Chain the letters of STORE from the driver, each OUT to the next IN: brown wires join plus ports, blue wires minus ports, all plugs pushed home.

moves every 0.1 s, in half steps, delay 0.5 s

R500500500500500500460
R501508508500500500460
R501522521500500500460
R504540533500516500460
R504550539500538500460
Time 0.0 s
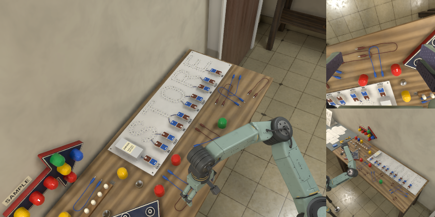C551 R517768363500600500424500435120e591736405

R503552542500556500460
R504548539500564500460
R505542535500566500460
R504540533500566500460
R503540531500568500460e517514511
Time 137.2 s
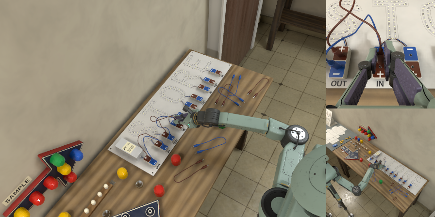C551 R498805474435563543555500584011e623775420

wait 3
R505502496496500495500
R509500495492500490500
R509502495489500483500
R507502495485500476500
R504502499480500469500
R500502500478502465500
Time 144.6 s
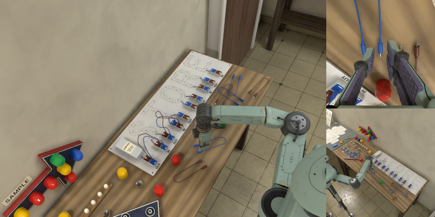C551 R526805437498600499529500404022e616746418

R500526500
hold
hold
R500500500500500500488
hold
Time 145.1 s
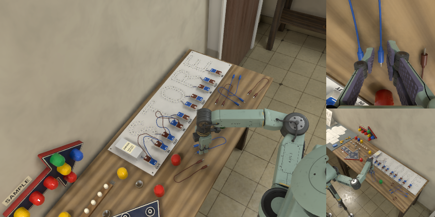C551 R527814437498600499529500404022e616750419

hold
hold
hold
hold
R500478500
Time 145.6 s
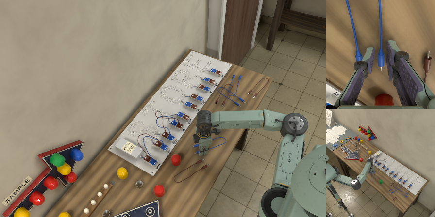C551 R527818437498600500529500404020e616751420

R500454500501498502500e504486494
R500422500505486507500e513480489
R500402500509470512500
R498390501514456514500
R498396501519450516500
R499398503523444517500
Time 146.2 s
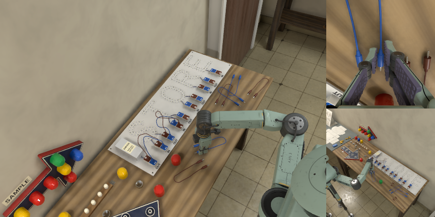C551 R527816437498600499529500404011e616750419

R499402503527440515500
R497406503529440515500
R496410501533440513500e522514492
R498412501537440512500
R499414503538442509500
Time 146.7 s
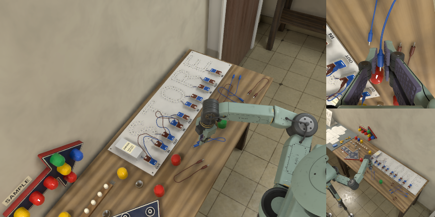C551 R526791437487599507555513417011e622745415

R497414503541444508500
R497414503543444507500
R500414506547446506500
R506416515548448503500
R516428532550452502500
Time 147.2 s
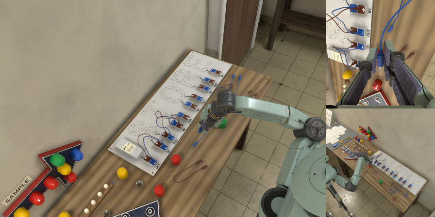C551 R526768437468593520583538460011e629746411

R528440551552454502500
R539456569553458499500
R547468579554460497500
R551482585552466497500
R552492587548470497500
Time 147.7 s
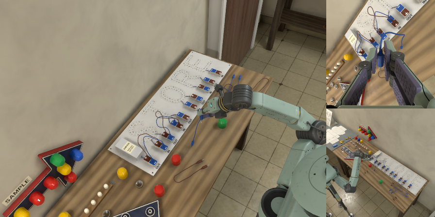C551 R526743439447577535585545528011e632748411

R552500587539478496500
R549504584531484497500
R536504561
R524504540506498500500
R511502517
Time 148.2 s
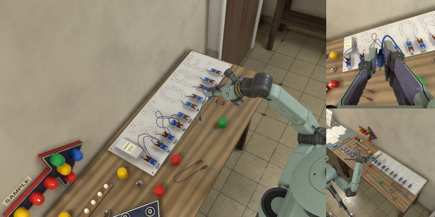C551 R537732457432559544565519574011e637762411

hold
hold
hold
hold
hold
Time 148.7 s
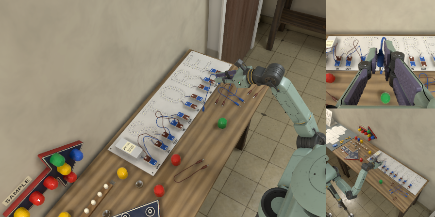C551 R548732476427550547554500584011e638771411

hold
hold
hold
hold
hold
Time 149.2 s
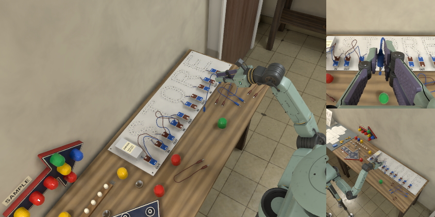C551 R548732476427549548555500584011e638772411

hold
hold
hold
hold
hold
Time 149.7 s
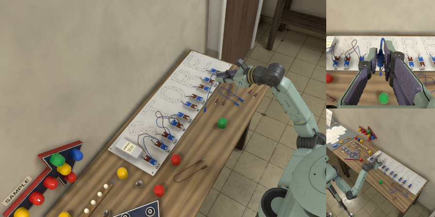C551 R548732476427550548555500584011e638771411

hold
hold
hold
hold
hold
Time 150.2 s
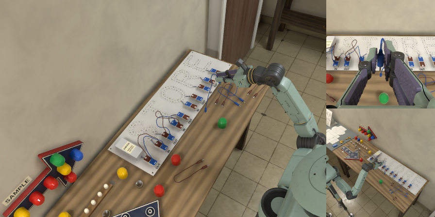C551 R548732476427550548555500584011e638771411

hold
hold
hold
hold
hold
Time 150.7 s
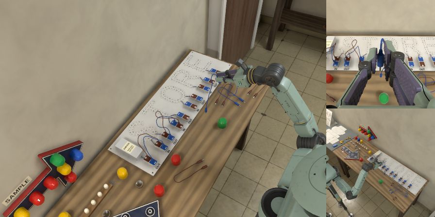C551 R548732476427550548555500584011e638771411

R498520501
R498542501
R495574504
R490596508
R480608514
R471608519
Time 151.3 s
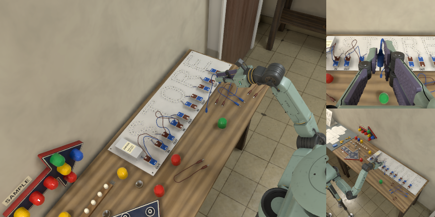C551 R548732476427550548555500584011e638771411

R462604525
R454600530
R445592536e464552512
R437586543
R433578549
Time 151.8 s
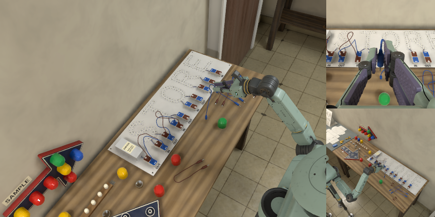C551 R547750478427549548555500584011e640787409

R429572555
R425564561
R428556565
R446554565
R468552561500502500500
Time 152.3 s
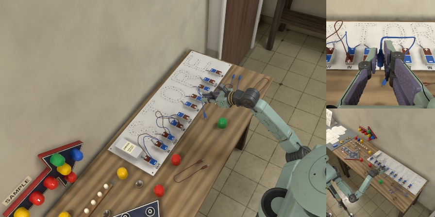C551 R532778487427549547554500584011e633802411

R490542547
R503528531
R506514517
hold
hold
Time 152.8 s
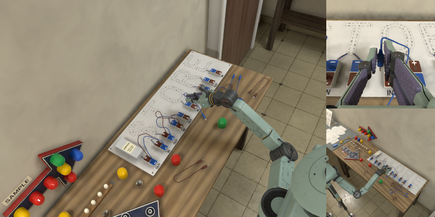C551 R514796503427550547554500584011e617805418

hold
hold
hold
hold
hold
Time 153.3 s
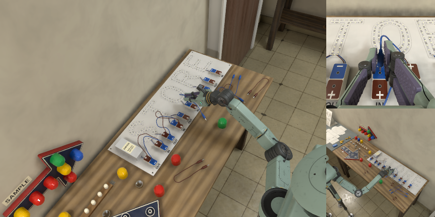C551 R513803510427550547555500584011e613807419

hold
hold
R500506500
R501512497
R501514497
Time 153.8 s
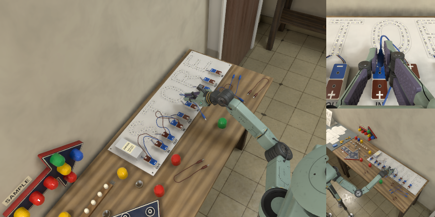C551 R513803510428550548555500584011e613807419

R500512500
R500508500
R502504499
R502504499
R502504499
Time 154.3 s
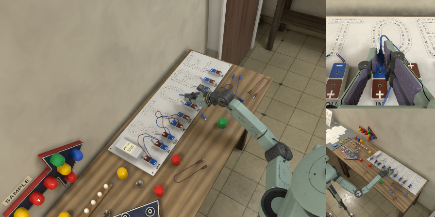C551 R513804510428550548555500584011e614807419

hold
hold
hold
R506502498496500495500
R509500495491500488500
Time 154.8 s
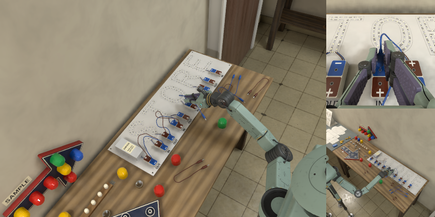C551 R513805510427549548555500584012e614809418

R509500495485500478500
R507502495479500467500
R504504499474500460500
R498504501470500456500
R496502501472500455500
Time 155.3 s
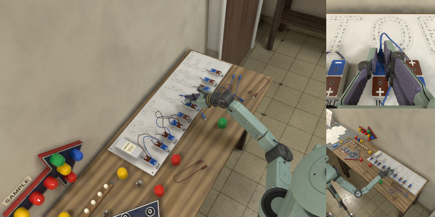C551 R514805510428551547555500584012e614808418

R495502504474500459500
R497500503479500467500
R496500501487500477494
R498500501493500488494
R500500500498502494494
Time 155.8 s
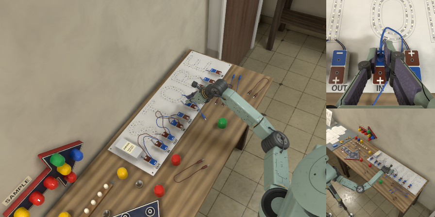C551 R515805509447578534555501584012e605789426

hold
hold
hold
hold
hold
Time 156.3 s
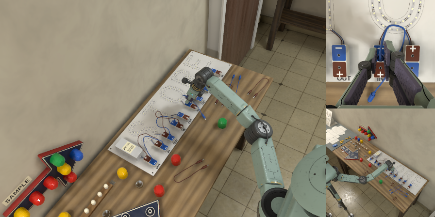C551 R514806509469593520554500584011e586774429

R500502500
R500506500501500497500
R500512500
R500518500
R500522500
R500528500
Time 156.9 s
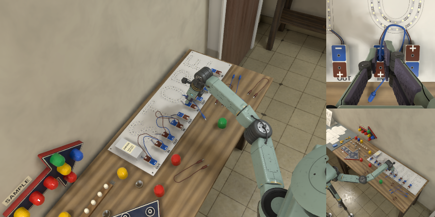C551 R514806509470593520555500583011e586774429

R500534500
R500536500
R500532500
hold
hold
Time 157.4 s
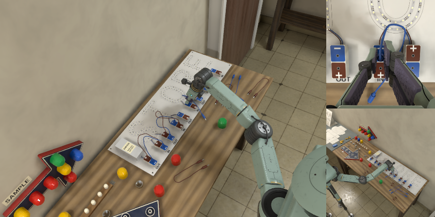C551 R514807509471593521555498583011e587774429

R502512499
R502498499
R502494499
hold
hold
R502494499499500498510
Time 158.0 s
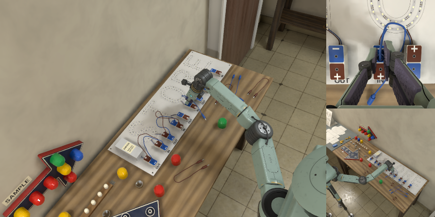C551 R514808509471593522555498583011e587775429

R502494499499500498506
hold
hold
R501492497
R506474493
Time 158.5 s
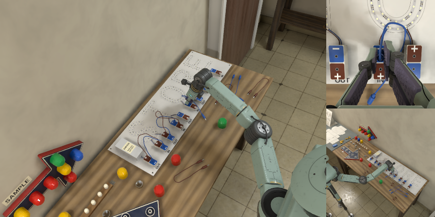C551 R514808509471594520555499583011e587775429

R514448491500500500505
R520422486
R520400484497504499500
R518394485492512495500
R520400480486520490500
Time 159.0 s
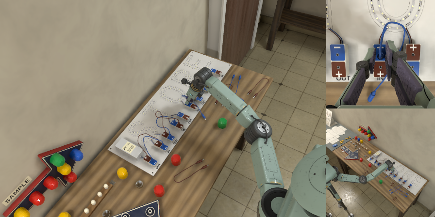C551 R514806509472594520555499583017e586774429

R532414466482526487500
R543456456482528486500
R546516453481528484500
R543568460481530484500e546516504
R530598472483530483500e539518502
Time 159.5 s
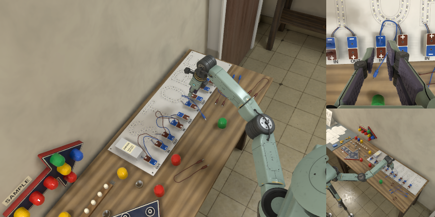C551 R519783505475595518560500580022e586761428

R519602482486524486500e526516501
R511600489489518489500e516524503
R509578495495510493500e511528507
R505554496
R503530497
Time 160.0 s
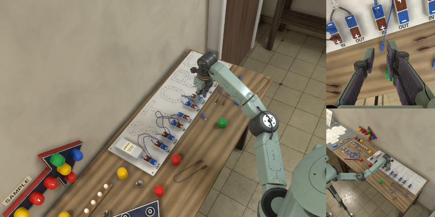C551 R530783495492599507579502561022e588755427

R499512498
hold
R500500500
hold
R500510500
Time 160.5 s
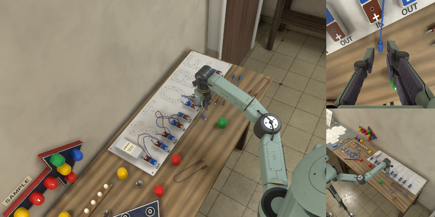C551 R532803492499600502586500552022e593761428

R500528500
R501542502
R499546503
R499542503
R500534500
R500518500
